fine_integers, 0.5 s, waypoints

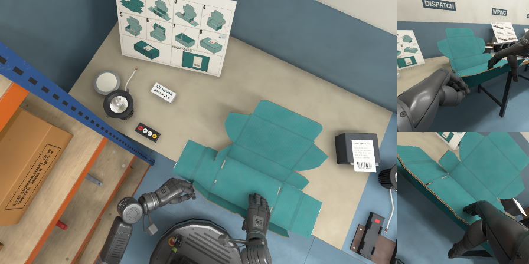R 395 3 773, 5 1 -100, 98 21 5, 96, tips 15 -12 123, 21 104 125, 4 106 125, -13 107 121, -28 104 103. L 346 212 793, 18 -64 -74, -93 13 -34, 0, tips 15 -55 119, 25 -50 123, 4 -51 126, -13 -51 122, -27 -53 109. Base. Camera 367 205 1762, 20 10 -97, 48 -88 1
39509,290,77344,19579,24133,646,9600,1519,-1240,12296,2070,10420,12472,429,10620,12498,-1263,10653,12137,-2799,10383,10254,34585,21178,79299,16539,-21439,9599,0,1460,-5455,11900,2521,-4950,12350,350,-5095,12569,-1266,-5075,12188,-2726,-5291,10892,0,0,0

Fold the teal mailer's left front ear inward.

39327,274,76178,19733,24460,15,9470,1518,-1195,12363,2086,10613,12434,566,10943,12574,-1247,10595,12164,-2793,10404,10250,40972,19727,81377,16900,-19855,6501,37,1054,-4352,12329,2671,-5236,12449,357,-5134,12525,-1210,-5110,12188,-2784,-5266,10894,20,5,-4
